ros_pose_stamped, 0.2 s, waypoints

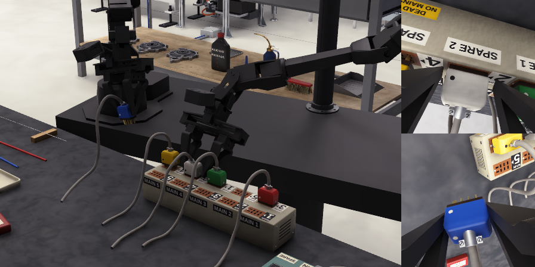R 372 -232 168, 30 22 -93, 20 94 29, 33. L 378 -66 76, 66 -12 -74, 18 98 0, 47. Camera 1427 526 678, -80 -44 -40, -48 88 -1
right_pose: {position: {x: 0.3722, y: -0.2319, z: 0.1682}, orientation: {x: 0.123, y: 0.974, z: 0.130, w: 0.136}}
right_gripper: {position: 0.0328}
left_pose: {position: {x: 0.3784, y: -0.0658, z: 0.0757}, orientation: {x: 0.084, y: 0.929, z: -0.032, w: 0.359}}
left_gripper: {position: 0.0468}

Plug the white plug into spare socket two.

right_pose: {position: {x: 0.3722, y: -0.2318, z: 0.1684}, orientation: {x: 0.123, y: 0.974, z: 0.130, w: 0.136}}
right_gripper: {position: 0.0228}
left_pose: {position: {x: 0.3582, y: -0.0666, z: 0.0912}, orientation: {x: 0.081, y: 0.922, z: -0.039, w: 0.378}}
